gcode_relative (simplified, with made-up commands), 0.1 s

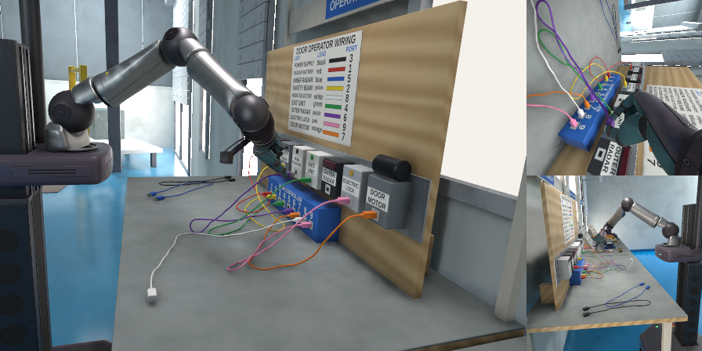R 586 -268 198, 72 6 -69, -8 100 0, 3, tips 17 36 124, 16 61 125, 7 45 63, -10 43 56, -22 42 51. Base. Camera 228 -1167 392, 32 93 -21, 95 -31 6

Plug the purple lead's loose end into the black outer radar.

G91 G1 X16.6 Y-4.8 Z-0.8 A0.0 B0.0 C-0.6 S0.0
